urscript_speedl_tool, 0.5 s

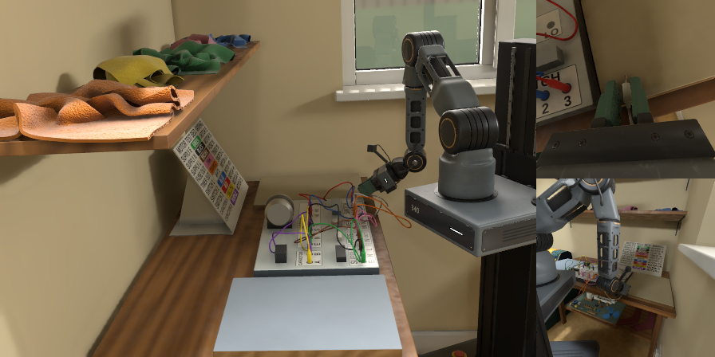R 268 630 1779, -81 55 20, 25 1 97, 17. Base. Camera 676, -2 31 95, 100 6 0

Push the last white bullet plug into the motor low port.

speedl(in_tool([-0.004, 0.001, 0.002, 0.00, 0.00, 0.00]), a=5)
rq_move(210)
set_base([0.000, 0.000, 0.000])
